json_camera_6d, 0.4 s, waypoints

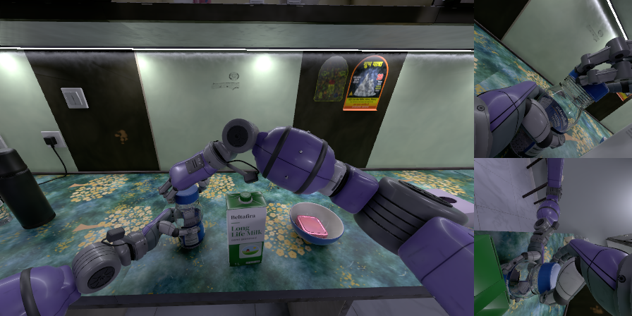R -135 93 421, -32 56 76, -86 17 -48, 58, tips 16 10 124, 24 83 125, 6 84 125, -10 44 56. L -122 184 468, 95 9 29, 23 39 -89, 55, tips 15 -12 123, 21 -84 124, 5 -81 125, -12 -88 121. Camera 1230, 0 -92 -40
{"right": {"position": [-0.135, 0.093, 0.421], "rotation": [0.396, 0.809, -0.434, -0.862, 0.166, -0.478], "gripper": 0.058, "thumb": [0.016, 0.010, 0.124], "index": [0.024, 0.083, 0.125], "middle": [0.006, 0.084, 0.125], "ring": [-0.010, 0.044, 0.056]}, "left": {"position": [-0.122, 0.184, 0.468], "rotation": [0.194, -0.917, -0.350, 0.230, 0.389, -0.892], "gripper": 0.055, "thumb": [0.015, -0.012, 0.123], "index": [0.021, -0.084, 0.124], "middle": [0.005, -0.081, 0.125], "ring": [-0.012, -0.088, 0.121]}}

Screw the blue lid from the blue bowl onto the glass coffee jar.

{"right": {"position": [-0.135, 0.093, 0.421], "rotation": [0.347, 0.823, -0.451, -0.895, 0.146, -0.422], "gripper": 0.044, "thumb": [0.016, 0.033, 0.121], "index": [0.023, 0.072, 0.124], "middle": [0.006, 0.072, 0.123], "ring": [-0.010, 0.044, 0.056]}, "left": {"position": [-0.122, 0.185, 0.468], "rotation": [0.196, -0.917, -0.348, 0.230, 0.388, -0.892], "gripper": 0.040, "thumb": [0.018, -0.057, 0.110], "index": [0.021, -0.060, 0.121], "middle": [0.005, -0.065, 0.121], "ring": [-0.012, -0.080, 0.121]}}
